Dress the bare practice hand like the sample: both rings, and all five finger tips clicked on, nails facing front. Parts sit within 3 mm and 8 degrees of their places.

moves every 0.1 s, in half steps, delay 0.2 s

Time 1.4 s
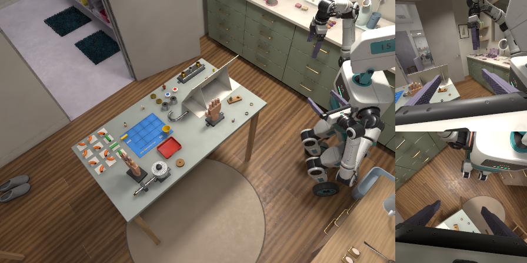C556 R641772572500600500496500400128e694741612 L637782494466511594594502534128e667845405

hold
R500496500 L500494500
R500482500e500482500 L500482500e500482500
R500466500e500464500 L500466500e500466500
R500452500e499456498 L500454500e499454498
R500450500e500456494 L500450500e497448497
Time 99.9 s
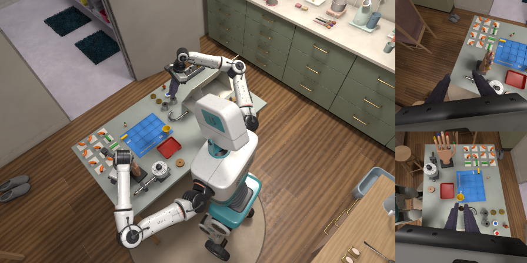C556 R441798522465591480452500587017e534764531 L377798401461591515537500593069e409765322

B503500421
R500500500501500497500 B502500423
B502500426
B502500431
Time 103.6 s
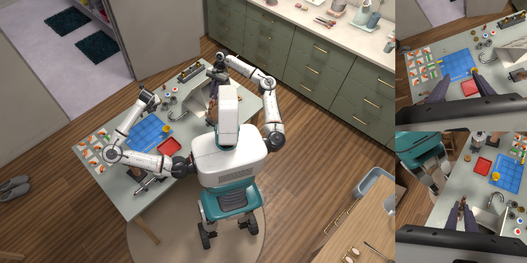C556 R497820531478591466416500554017e569774508 L406797491479591537587500550069e381765409

hold
R500500500
R498502501
R498506501
R500508500
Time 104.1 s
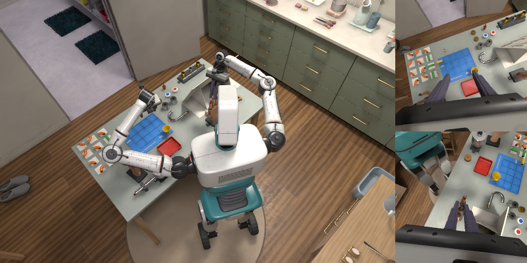C556 R497820531478591466416500554017e569774508 L406797491479591537587500550069e380765409

R500508500
R500510500
R500514500
R500518500
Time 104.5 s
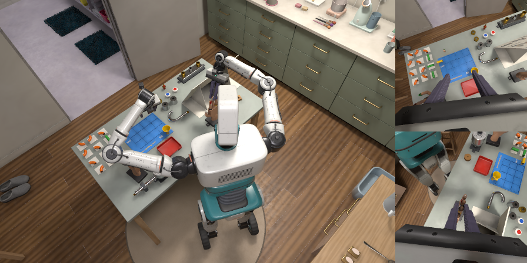C556 R497822531478591466416500554017e569774508 L406797491479591537587500550069e380765409

hold
hold
hold
R500520500
R500526500
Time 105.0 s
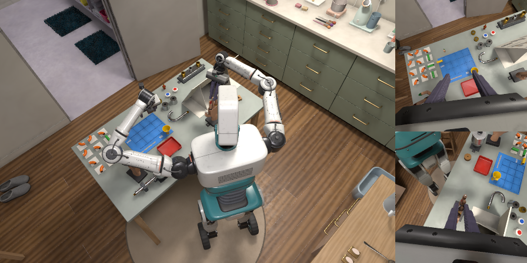C556 R497823531478591466416500554017e569775508 L406797491479591537587500550069e380765409

R500528500
R500526500
R500528500
hold
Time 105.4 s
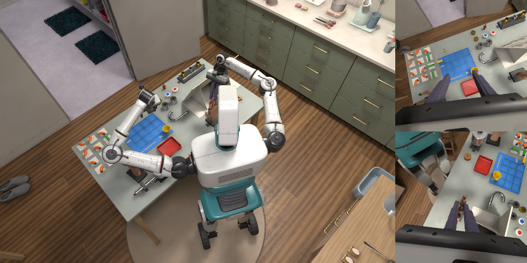C556 R497824531477591466416499554017e570776508 L406797491479591537587500550069e380765409

hold
R500518500
R500510500
R500504500
R500498500
R500496500
hold
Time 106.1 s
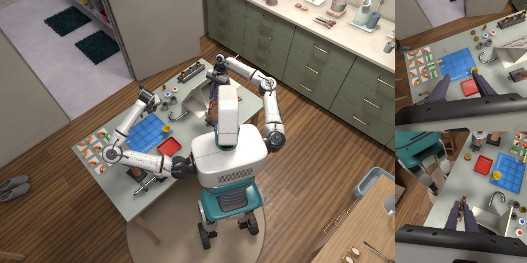C556 R497824531477591466416499554017e570776508 L406797491479591537587500550069e380765409

R500494500
hold
hold
R500496500
R500498500500500500514
R500500500
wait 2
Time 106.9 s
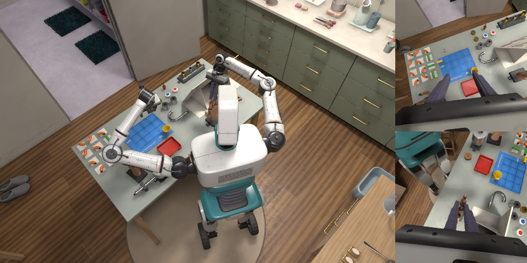C556 R497824531478591466416500554017e569776508 L406797491479591537587500550069e381765409

hold
hold
hold
R500488500 L491500505500498500496
R500472500500502500519 L478500515500496500489
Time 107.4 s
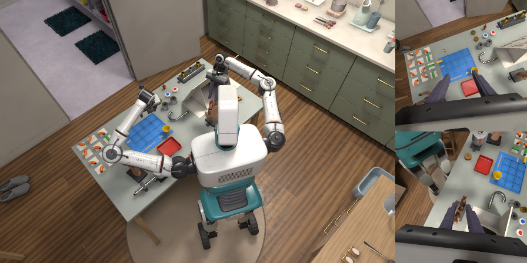C556 R497824531478591466416500554031e569776508 L406797491479591537587500550069e380765409

R508450497500510500500 L455508529500490500500
R519436493500520500534 L434520541499486498482
R536434487501536502500 L419534551500482500500
R548444480500554500516e602468477 L409546555500480500492
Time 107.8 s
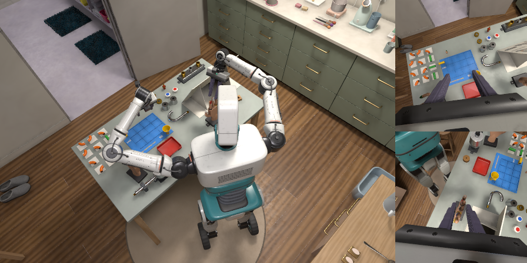C556 R498816531477592467419500558043e570773508 L399798496477591535584500554063e380765410

R561460475498566501500 L410554556500480500500
R565474474498570501500 L412560556501482502500
R568484475498572501500 L413568553501482502500
R570490476498574501500 L417572552503482501500
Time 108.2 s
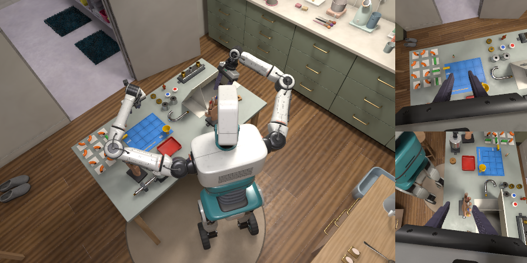C556 R509805526465591480450499586070e590767503 L380809507474591531576500566045e380768416

R571494474497572499500 L422578550503484501500e507512538
R568498475497568499500 L425582546501484502497
R561506480498560501500 L430588543501486502500
R550512484498550501500e549506454 L438596540502488499500
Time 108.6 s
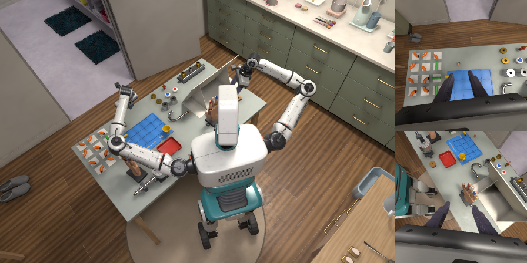C556 R524803521459591501502499600070e613767491 L362825518470591527567500575045e381771424

R532510488497532499500 L447602534502488499500
R515506494499516498500 L457604528503490501500
R506506498499506498500 L468600522501494502500
L478588516501496502500
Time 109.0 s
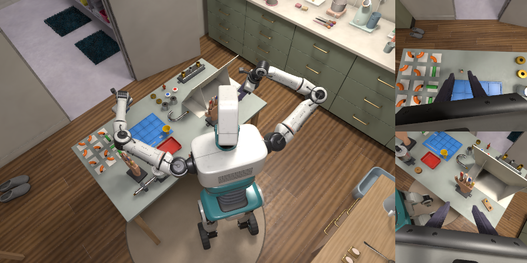C556 R533805518461591514533500594070e625768482 L349846526468592523559500581042e384778435

L488568509
R500500500 L495548504
L499530503
L501516502
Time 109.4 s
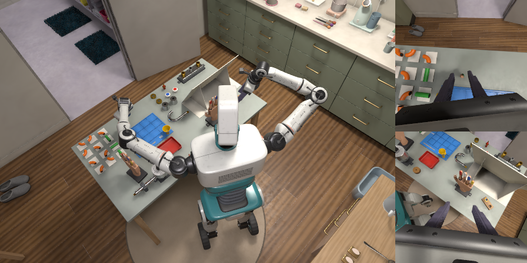C556 R534805518462591514534500594070e625768481 L345863529467591523557501582042e387787442

L500508500
L500502500
hold
hold
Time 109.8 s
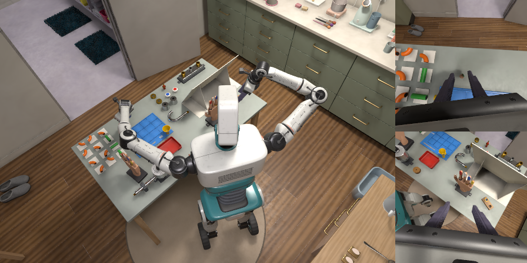C556 R534805518462591514534500594070e625768481 L345866529466591523557500582042e387789442

L498514501502500499496
L496528501502500499488
L496540499
L498540501500500500490
L500530500
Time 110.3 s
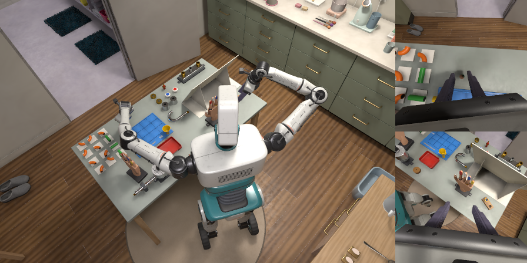C556 R533805518462591514534500594070e625768481 L344870529467591524557500582030e387790443

L500516500
L500508500
hold
hold
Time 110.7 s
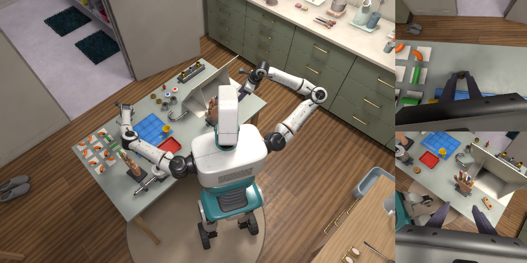C556 R533805518462591514534500594070e625768481 L344876529467591524557500582028e388794444

L500498500500500500472
hold
hold
hold
hold
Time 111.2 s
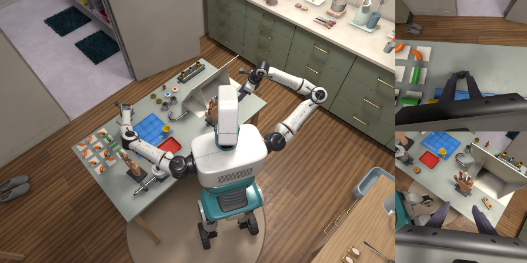C556 R533805518462591514534500594070e625768481 L344876529467591524557500582026e388794444

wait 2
L500490500
L500476500
L500466500
L500464500
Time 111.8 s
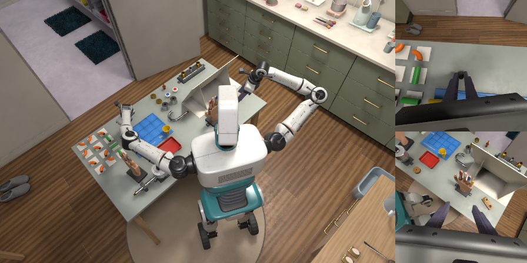C556 R533805518462591514534500594070e625768481 L344875529467591524557500582017e388793444

L500476500
hold
hold
hold
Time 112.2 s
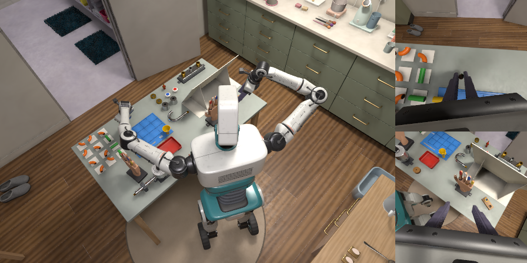C556 R534805518462591514534500594070e625768481 L344869529467591524557499582017e387790443

L504486501500502500500
L513470500498506501500
L534446500498516501500e490466478
L558430500500526500500e483458466
L582424498499538498500e482460456
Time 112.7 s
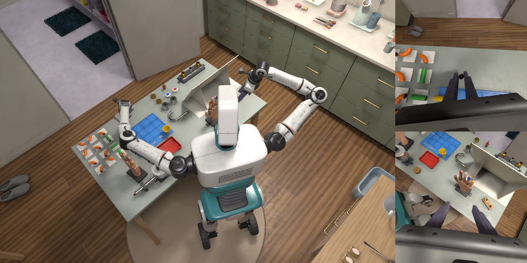C556 R533805518462591514534500594070e625768481 L345866529467591524559500581017e386789442

L602430499499548498500e483466455
L614440499499554498500
L621448498497556499500
L625456499497558499500
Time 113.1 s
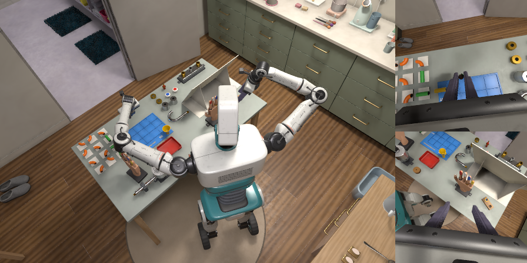C556 R533805518462591514534500594070e625768481 L362850529474591532578500562017e383780433

L627460498499558498500
L629464497499560498500
L628466496499560498500e507484506
L630470495499560498500
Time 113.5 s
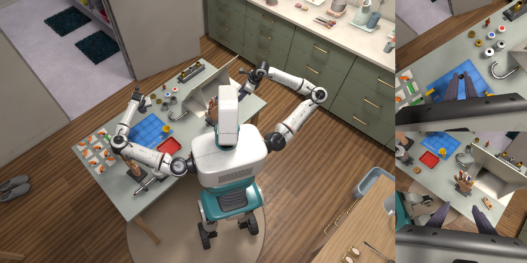C556 R534805518462591514534500594070e625768481 L389840529489591540597501524017e381777428

L632472494499560498500
L632474494499562498500
L631476492499562498500
L631480490499560498500e524488542
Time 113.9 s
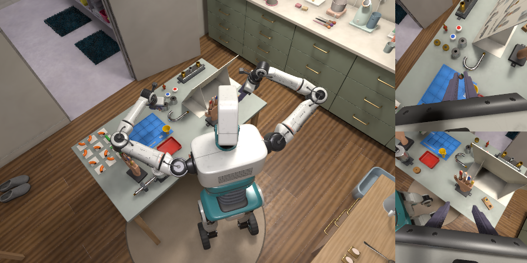C556 R534805518462591514534500594070e625768481 L417833527508591540598501480017e383774431

L631480490499560498500e531486550
L631480490499560498500e538490556
L629486491499562498500e546494562
L628490489500562500500
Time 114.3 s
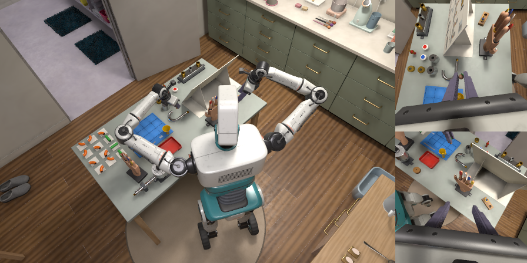C556 R533805518462591514534500594070e625768481 L445828526525591532579500438017e389772441

L626492488502560499500
L611508489501552497500
L588528491499542498500
L554542495499526498500
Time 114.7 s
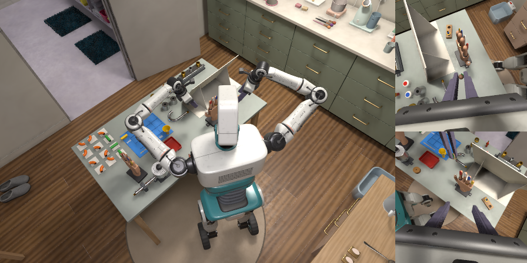C556 R534805518462591514534500594070e625768481 L473825523536592517543500409017e400771455

L525546497502512499500
L506536500
L500520500500500500500
L500508500
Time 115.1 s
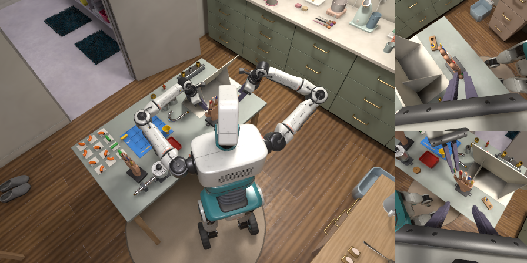C556 R534805518462591514534500594070e625768481 L487833522540591509522500402017e407776462

hold
hold
hold
L500504500
